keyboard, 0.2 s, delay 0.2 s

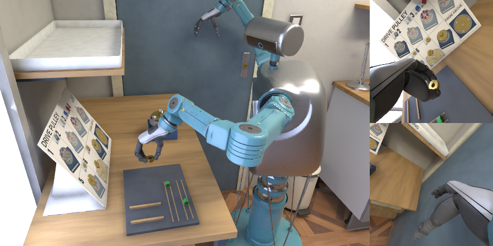R 124 310 1527, 0 100 0, -98 0 21, 96, tips 15 -12 123, 21 106 124, 4 106 125. L -108 593 819, 0 100 0, 98 0 22, 23, tips 15 -28 124, 24 -65 125, 7 -66 125. Base. Camera 694, 1 48 88, 100 -2 0

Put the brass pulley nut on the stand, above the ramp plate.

L> d3 r12 w52 q15 x15
